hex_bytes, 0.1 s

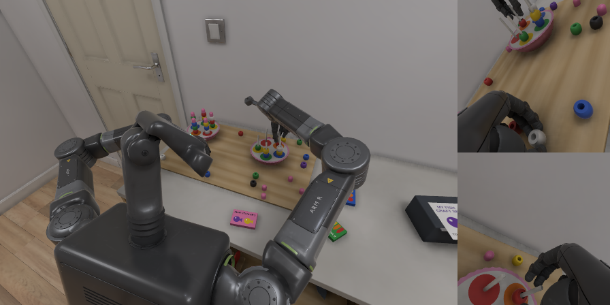R 166 548 745, 0 100 0, 65 0 76, 28, tips 15 25 125, 24 67 126, 6 68 125, -10 40 64, -22 39 58. L -159 618 700, 0 100 0, -91 0 -42, 16, tips 15 -33 124, 24 -63 125, 6 -63 125, -10 -40 63, -21 -39 57. Base. Camera 1403, -4 64 77, 100 7 0

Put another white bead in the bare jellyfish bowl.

7F67A77177E77F8764B14800800800800800800800800800800800800800800800800800800800800800FD580082480E8037E780B8017E38008008008007F980D7FA800800800
